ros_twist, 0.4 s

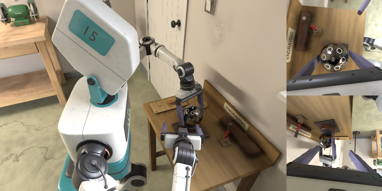R 366 45 191, 11 89 -44, -99 12 0, 128. L 446 182 109, 16 -24 -96, -83 -56 0, 124. Base. Camera 238 -567 872, -4 78 -63, 100 1 -5

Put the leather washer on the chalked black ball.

right_twist: {linear: {x: 0.000, y: 0.000, z: 0.000}, angular: {x: 0.00, y: 0.00, z: 0.00}}
right_gripper: {position: 0.128}
left_twist: {linear: {x: -0.067, y: 0.120, z: 0.088}, angular: {x: 0.00, y: 0.00, z: 0.00}}
left_gripper: {position: 0.124}
cmd_vel: {linear: {x: 0.000, y: 0.000}, angular: {z: 0.000}}
